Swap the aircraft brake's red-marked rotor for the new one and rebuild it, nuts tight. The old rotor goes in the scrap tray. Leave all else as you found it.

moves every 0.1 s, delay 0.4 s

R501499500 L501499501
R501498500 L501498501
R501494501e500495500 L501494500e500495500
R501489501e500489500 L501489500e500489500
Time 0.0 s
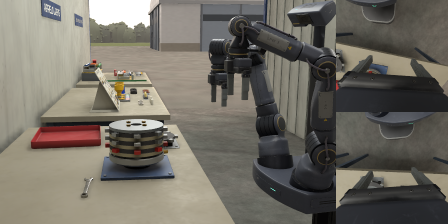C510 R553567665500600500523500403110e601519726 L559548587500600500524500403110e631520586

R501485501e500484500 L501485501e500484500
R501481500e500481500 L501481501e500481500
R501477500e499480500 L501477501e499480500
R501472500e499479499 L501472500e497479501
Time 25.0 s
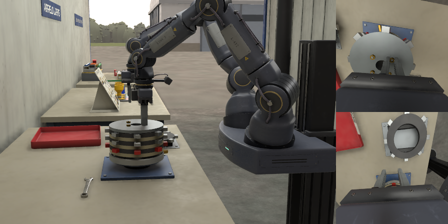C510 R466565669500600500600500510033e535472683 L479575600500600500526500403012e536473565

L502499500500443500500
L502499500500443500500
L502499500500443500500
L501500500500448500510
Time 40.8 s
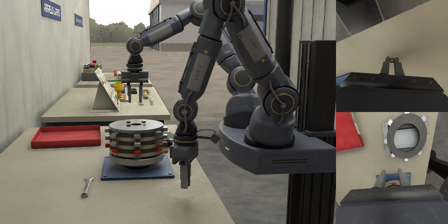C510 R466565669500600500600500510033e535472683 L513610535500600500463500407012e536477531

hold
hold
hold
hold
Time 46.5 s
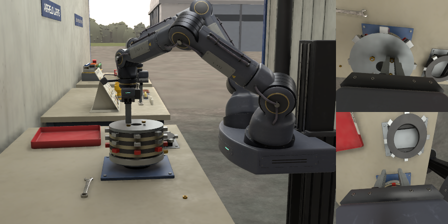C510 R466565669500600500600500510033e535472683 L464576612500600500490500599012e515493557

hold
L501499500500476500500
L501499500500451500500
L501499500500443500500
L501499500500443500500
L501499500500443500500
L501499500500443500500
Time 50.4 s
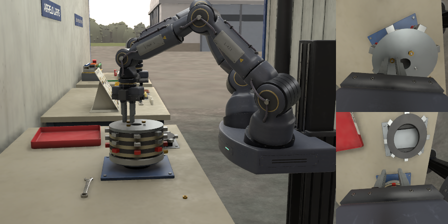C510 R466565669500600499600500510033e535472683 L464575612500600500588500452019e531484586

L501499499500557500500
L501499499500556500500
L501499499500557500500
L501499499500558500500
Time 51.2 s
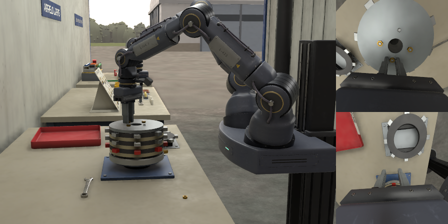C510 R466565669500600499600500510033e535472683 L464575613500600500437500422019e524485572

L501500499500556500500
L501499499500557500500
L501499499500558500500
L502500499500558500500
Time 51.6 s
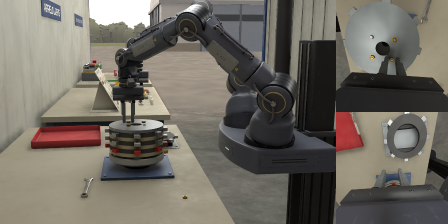C510 R466565669500600499600500510033e535472683 L464575612500600500400500498019e521487566

L501500499500557500500
L501499500500553500490
L501499499500533500500
hold
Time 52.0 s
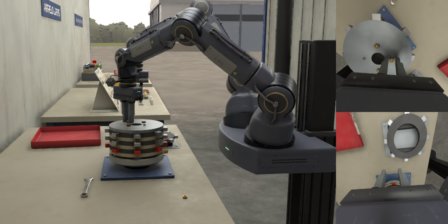C510 R466565669500600499600500510033e535472683 L464575612500600500434500575019e518490561

L502500500500501500500
L502499500501500500495
hold
L502499500500496500500
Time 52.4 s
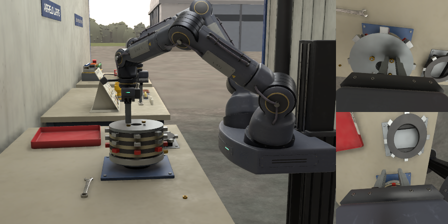C510 R466565669500600499600500510033e535472683 L464575612500600499489501599014e515493558

L502499500500476500504
L501499500500454500500
L501499500500445500500
L501499501500443500500
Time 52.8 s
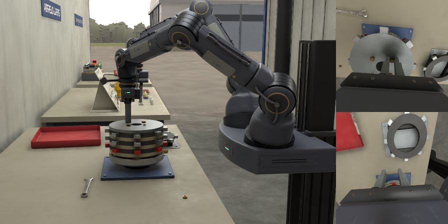C510 R466565669500600500600500510033e535472683 L464575612500600500489500599012e515493557

L501499501500442501500
L501499501500443501500
L501499501500443500500
L501499501501442500500
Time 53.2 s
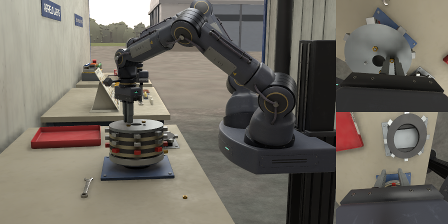C510 R466565669500600500600500510033e535472683 L464575612500600500429500571012e517491560

L501499501501442501500
L501499501500443501500
L501499501500444500500
L500499501500443500500
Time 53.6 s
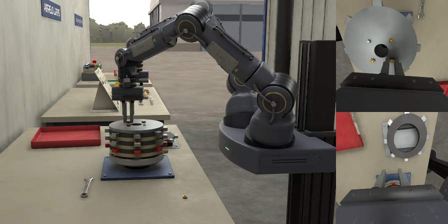C510 R466565669500600500600500510033e535472683 L464575612501600499400500491012e520488566

L500499501500442501500
L500499501500443501500
L500499500501443501500
L500499500501442501500
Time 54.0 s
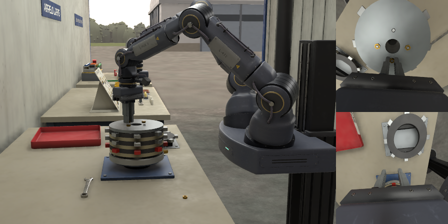C510 R466565669500600500600500510033e535472683 L464575612501600499443500418012e523485571

L500499500500443501500
L500499500500442501500
L500499500500443501500
L500499500500443501500
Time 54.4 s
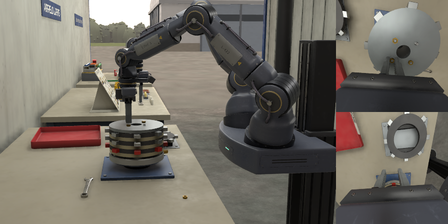C510 R466565669500600500600500510033e535472683 L464575612501600500526500403012e527484577

L500499500500442500500e508504520
L501499500500444500500
L501499500500443501500
L501499500500446501510
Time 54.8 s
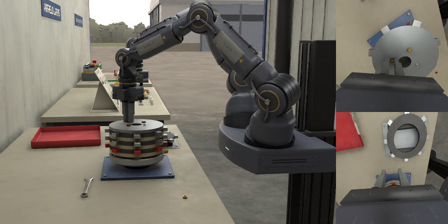C510 R466565669500600500600500510033e535472683 L464575612500600500591500458012e530484584

L501499500500466501507
hold
hold
hold
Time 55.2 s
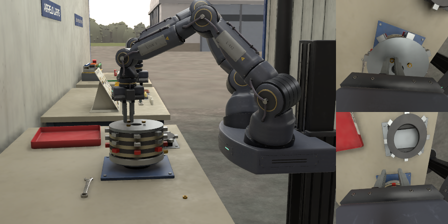C510 R466565669500600500600500510033e535472683 L464575612500600500591500542012e533485592

L501500498500500500500
hold
hold
hold
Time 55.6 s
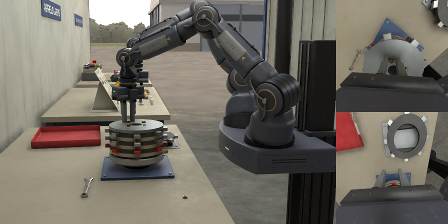C510 R466565669500600499600500510033e535472683 L464575613500600500581500559020e535486595

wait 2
L501499498
hold
L502499498
hold
L501499499
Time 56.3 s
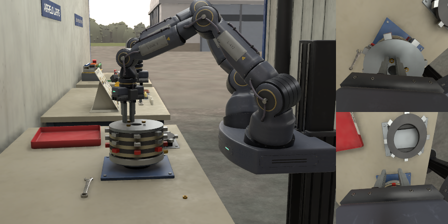C510 R466565669500600499600500510033e535472683 L464575612500600500581500559019e534486595

L501499499500504500500
L501499499500524500500
L501499499500546500500
L501499499500556500500
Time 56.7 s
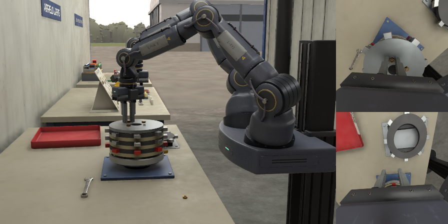C510 R466565669500600499600500510033e535472683 L464575612500600500581500559019e535486594

L501499499500557500500
L501499500500558500500
L501499500500556500500
L501499499500556500500
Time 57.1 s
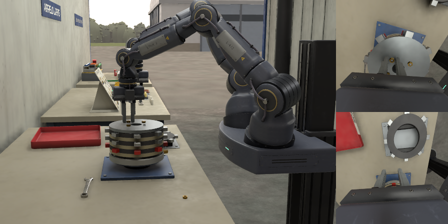C510 R466565669500600499600500510033e535472683 L464575612500600500599500516019e533485591

L501499499500558500500
L502499499500558499500
L502500499500556499500
L501500499500556500500
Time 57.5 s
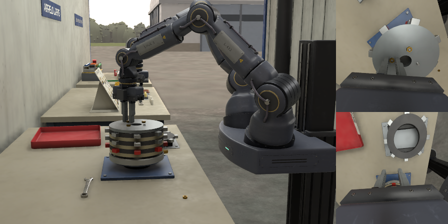C510 R466565669500600499600500510033e535472683 L464575612500600500576500435019e530484584

L501499499500557500500
L501499499500558500500
L501499499500557500500
L502499499500556500500
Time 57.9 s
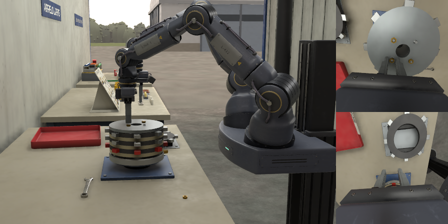C510 R466565669500600499600500510033e535472683 L464575612500600500499500400019e527484577

L501499499500557500500
L501499499500558500500
L501500499500558500500
L502500499500556500500
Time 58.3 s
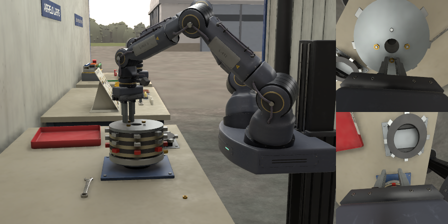C510 R466565669500600499600500510033e535472683 L464575612500600500423500437019e523485571

L501499499500557500500
L501499499500557500500
L501500499500558500500
L502500500500558500500
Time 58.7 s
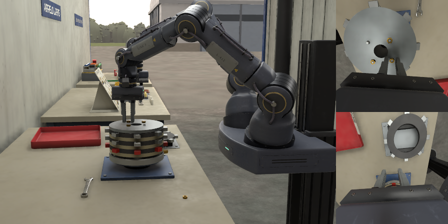C510 R466565669500600499600500510033e535472683 L464575612500600500402500519019e520488565

L501499500500553500490
L501499499500533500500
L501499499500511500500
hold
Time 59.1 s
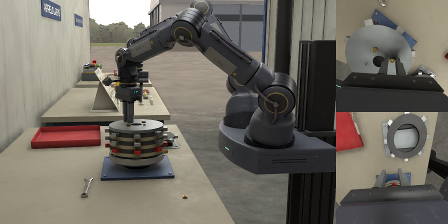C510 R466565669500600499600500510033e535472683 L464575612500600500451500587019e517491560

L502499499500500500495
hold
L501499499500496500504
L502499499500475500500
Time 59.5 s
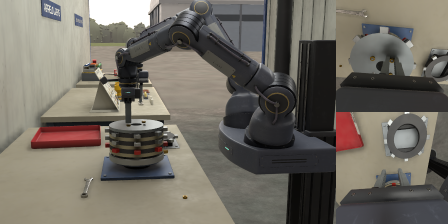C510 R466565669500600499600500510033e535472683 L464575612500600500490500599013e515493557

L502499499500454500500
L502499499500445500500
L501499499500442500500
L501499499500442500500
L501499499500444500500
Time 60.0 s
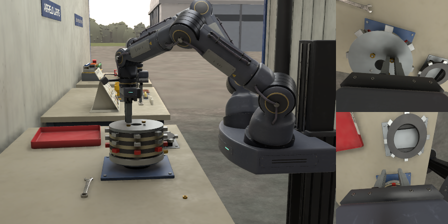C510 R466565669500600500600500510033e535472683 L464575612500600500465500594012e516492558

L501499499500444500500
L501499499500443500500
L501499499500443500500
L501499499500443500500
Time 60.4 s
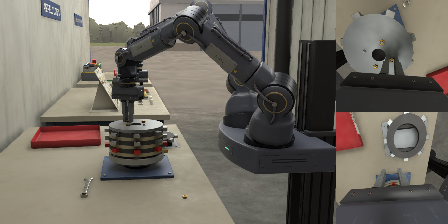C510 R466565669500600500600500510033e535472683 L464575612500600500406500533012e519489563

L501499499500442500500
L501499499500444500500
L501499499500442500500
L501499499500443500500
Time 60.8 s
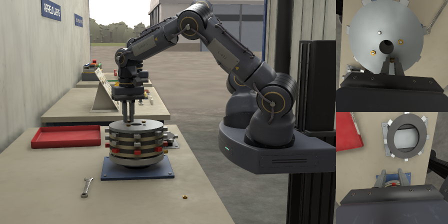C510 R466565669500600500600500510033e535472683 L464575612500600500414500449012e522486568

L501499499499444500500
L501499499499444500500
L501499499500443501500
L501499499500443501500
